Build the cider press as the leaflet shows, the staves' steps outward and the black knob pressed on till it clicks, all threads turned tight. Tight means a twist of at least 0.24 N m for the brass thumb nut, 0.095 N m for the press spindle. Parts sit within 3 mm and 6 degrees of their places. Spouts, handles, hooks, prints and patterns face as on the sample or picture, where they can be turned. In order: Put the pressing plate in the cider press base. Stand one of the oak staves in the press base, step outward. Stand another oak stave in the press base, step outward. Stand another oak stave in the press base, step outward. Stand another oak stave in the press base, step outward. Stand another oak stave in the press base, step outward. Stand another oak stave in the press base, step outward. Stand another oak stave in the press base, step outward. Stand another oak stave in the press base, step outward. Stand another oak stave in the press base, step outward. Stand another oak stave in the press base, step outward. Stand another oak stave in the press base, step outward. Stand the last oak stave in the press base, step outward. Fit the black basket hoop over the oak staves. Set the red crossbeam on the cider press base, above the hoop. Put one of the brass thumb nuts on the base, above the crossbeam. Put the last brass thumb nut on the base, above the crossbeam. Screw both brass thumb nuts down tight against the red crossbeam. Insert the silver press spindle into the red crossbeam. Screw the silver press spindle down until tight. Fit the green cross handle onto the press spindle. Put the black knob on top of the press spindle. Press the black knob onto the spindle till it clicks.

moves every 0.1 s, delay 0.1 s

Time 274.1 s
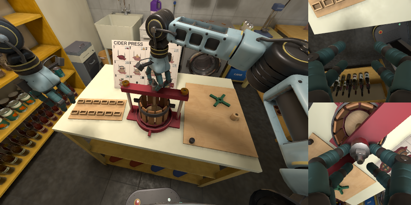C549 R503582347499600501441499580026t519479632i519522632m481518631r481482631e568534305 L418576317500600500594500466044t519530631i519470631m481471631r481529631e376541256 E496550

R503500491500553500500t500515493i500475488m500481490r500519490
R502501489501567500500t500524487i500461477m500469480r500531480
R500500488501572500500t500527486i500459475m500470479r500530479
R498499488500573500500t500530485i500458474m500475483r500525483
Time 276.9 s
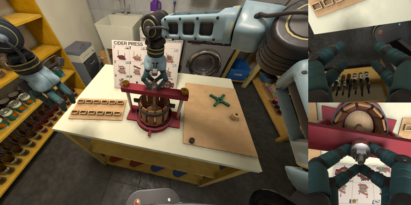C549 R499583349498600500400498507023t518481630i519521631m481505626r481495626e559519300 L418576317500600500594500466044t519530631i519470631m481471631r481529631e376541256 E496550

R505499499500524500500
hold
hold
hold
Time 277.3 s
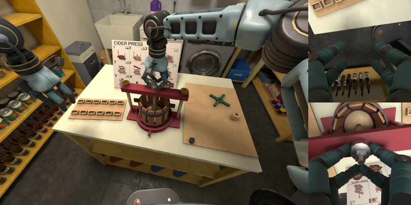C549 R501583349498600500405498531023t518481630i519521631m481505626r481495626e560517299 L418576317500600500594500466044t519530631i519470631m481471631r481529631e376541256 E496550

hold
R502499500500502499500
R502499500500503499500t500521491i500465481m500481488r500519488
R501499500500501500500t500507498i500487496m500493497r500507497
R500499500500494500500t500499500i500501500m500501500r500499500
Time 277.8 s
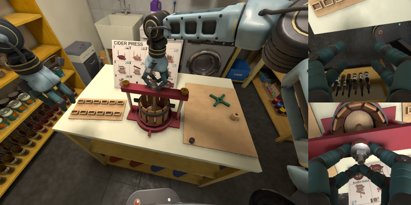C549 R501583349499600500406499534023t518481630i519521631m481505626r481495626e560517299 L418576317500600500594500466044t519530631i519470631m481471631r481529631e376541256 E496550

R498499501500473500500t500497500i500503500m500503500r500497500
R494499501500451500500t500496500i500505500m500505500r500495500
R492500500500434500500t500492500i500507500m500514503r500486503
R490500498500428500500i500506499m500516504r500484504
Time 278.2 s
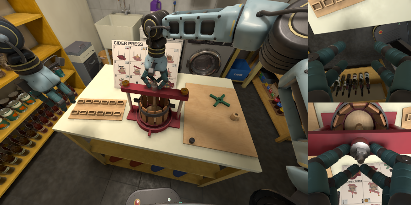C549 R500583349499600500401499512030t519478631i519524632m481508626r481492626e559518300 L418576317500600500594500466044t519530631i519470631m481471631r481529631e376541256 E496550

R491500495500426500500t500497501i500502500m500514504r500486504
R491499494500426500500t500501500m500509502r500491502
R493499491500425500500t500501500m500506501r500494501
R494500490500425501500i500499500
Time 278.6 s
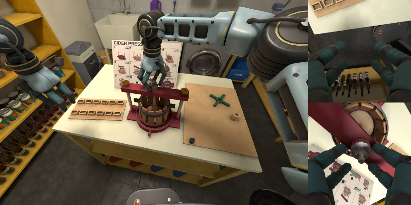C549 R496583348500600499424499435040t519472631i519529631m481524630r481476630e558522302 L418576317500600500594500466044t519530631i519470631m481471631r481529631e377541256 E496550

R497500489500426501500
R499500488500426501500e503505502
R501499488500426500500e505504501
R503499488500429500500t500506500i500493499m500495500r500505500e506503501
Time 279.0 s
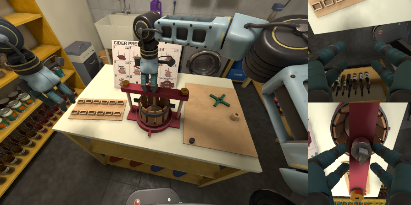C549 R495583345500600498499498400039t519473631i519528631m481527631r481473631e558525303 L418576317500600500594500466044t519530631i519470631m481471631r481529631e377541256 E496550

R503499491500447500500t500512500i500487499m500489500r500511500
R503500495500470500500t500512500i500488500m500489500r500511500
R501500499500495500500i500499500
R500500502500512500500t500505497i500487495m500492496r500508496
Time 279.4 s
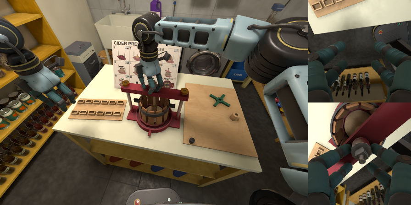C549 R495583343502600499560498420026t519481631i519523632m481519631r481481631e560526303 L418576317500600500594500466044t519530631i519470631m481471631r481529631e376541256 E496550

R500501503500523500500t500516492i500470486m500478489r500522489
R500500503500527500500t500524486i500456474m500467478r500533478
R500500503501528500500m500472481r500528481
R500499503501527500500t500527486i500455473m500476483r500525483
